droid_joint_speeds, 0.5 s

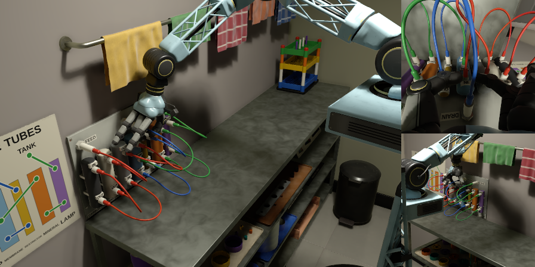R joints -2 62 53 90 -66 46 -19, 710 475 261, 18 17 -97, -16 98 14, 21, tips 0 -23 158, 30 124 157, 0 21 160, -30 124 157. Torso joints 747. Base. Camera -221 1161 867, 62 -64 -46, -73 -68 -4

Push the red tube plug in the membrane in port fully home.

[0.10, -0.22, 0.21, 0.09, 0.19, 0.22, -0.06, 0.72, 0.000, -0.022, 0.002, 0.000, 0.000, 0.000, 0.000, 0.022, 0.000, 0.000, 0.000, 0.000, -0.002, 0.000, 0.000, 0.000]
